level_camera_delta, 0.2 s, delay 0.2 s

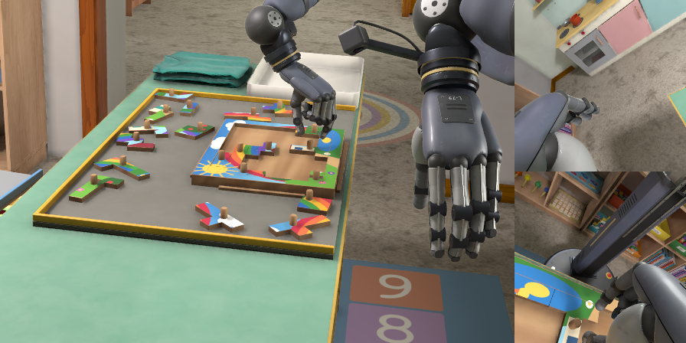R 132 522 1560, 0 100 2, 94 1 -35, 16, tips 15 25 124, 15 68 125, 7 44 72, -10 41 65, -22 39 58. L 200 364 807, 0 100 0, -2 0 100, 96, tips 15 12 123, 21 -106 124, 4 -106 125, -13 -107 122, -28 -104 102. Base. Camera 595, 2 37 93, 100 -5 0

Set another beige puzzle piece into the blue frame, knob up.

R487494413499505500501t500499500i500500500m500500502r500499501l501500502 L500500500 B500500500
